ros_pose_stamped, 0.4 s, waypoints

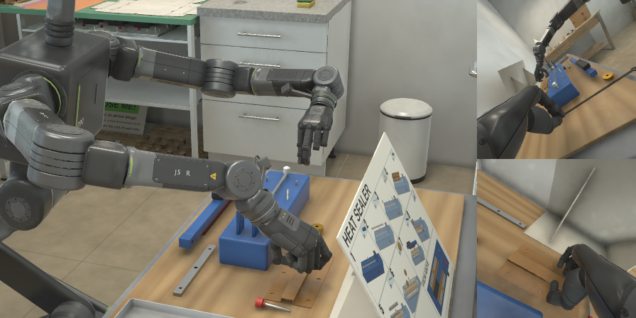R 638 -330 37, 4 17 -99, 99 -16 2, 16, tips 17 25 106, 17 68 107, 6 43 74, -10 41 66, -22 39 60. L 604 119 70, -6 -37 -93, 15 91 -38, 0, tips 13 -42 124, 24 -48 125, 6 -53 125, -10 -42 60, -22 -41 54. Base. Camera 736 -1506 753, -16 91 -39, 98 17 -1
right_pose: {position: {x: 0.6384, y: -0.3298, z: 0.0371}, orientation: {x: -0.757, y: -0.648, z: -0.071, w: 0.050}}
right_gripper: {position: 0.0156}
right_thumb: {thumb_x: 0.0168, thumb_y: 0.0253, thumb_z: 0.1063}
right_index: {index_x: 0.0173, index_y: 0.0684, index_z: 0.1075}
right_middle: {middle_x: 0.0059, middle_y: 0.0433, middle_z: 0.0741}
right_ring: {ring_x: -0.0101, ring_y: 0.0405, ring_z: 0.0662}
right_little: {little_x: -0.0217, little_y: 0.0387, little_z: 0.0596}
left_pose: {position: {x: 0.6038, y: 0.1187, z: 0.0699}, orientation: {x: -0.078, y: -0.978, z: 0.191, w: 0.017}}
left_gripper: {position: 0.0000}
left_thumb: {thumb_x: 0.0132, thumb_y: -0.0420, thumb_z: 0.1239}
left_index: {index_x: 0.0237, index_y: -0.0477, index_z: 0.1248}
left_middle: {middle_x: 0.0060, middle_y: -0.0527, middle_z: 0.1248}
left_ring: {ring_x: -0.0102, ring_y: -0.0416, ring_z: 0.0602}
left_little: {little_x: -0.0217, little_y: -0.0405, little_z: 0.0545}
base: {forward: 0.0000, left: 0.0000, turn_left: 0.000}

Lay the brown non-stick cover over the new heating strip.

right_pose: {position: {x: 0.6374, y: -0.3298, z: 0.0115}, orientation: {x: -0.763, y: -0.641, z: -0.071, w: 0.049}}
right_gripper: {position: 0.0160}
right_thumb: {thumb_x: 0.0168, thumb_y: 0.0252, thumb_z: 0.1059}
right_index: {index_x: 0.0171, index_y: 0.0687, index_z: 0.1081}
right_middle: {middle_x: 0.0060, middle_y: 0.0434, middle_z: 0.0739}
right_ring: {ring_x: -0.0099, ring_y: 0.0402, ring_z: 0.0655}
right_little: {little_x: -0.0213, little_y: 0.0391, little_z: 0.0590}
left_pose: {position: {x: 0.6033, y: 0.1187, z: 0.0692}, orientation: {x: -0.078, y: -0.978, z: 0.192, w: 0.018}}
left_thumb: {thumb_x: 0.0143, thumb_y: -0.0457, thumb_z: 0.1227}
left_index: {index_x: 0.0238, index_y: -0.0490, index_z: 0.1249}
left_middle: {middle_x: 0.0059, middle_y: -0.0518, middle_z: 0.1240}
left_ring: {ring_x: -0.0103, ring_y: -0.0415, ring_z: 0.0594}
left_little: {little_x: -0.0207, little_y: -0.0406, little_z: 0.0540}
base: {forward: 0.0001, left: -0.0001, turn_left: 0.000}
